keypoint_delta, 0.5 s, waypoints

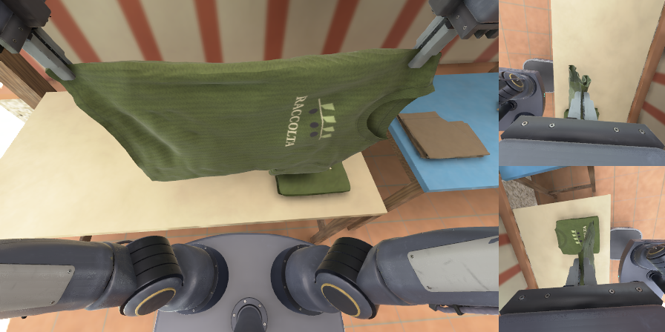R 294 199 344, -1 98 18, 6 18 -98, 6. L -305 198 307, -1 99 17, -6 -17 98, 4. Base. Camera 732, 0 86 52, 100 0 0

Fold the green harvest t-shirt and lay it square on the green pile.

R502499500500500505501502497 L500500500498499505498500496 B500500500
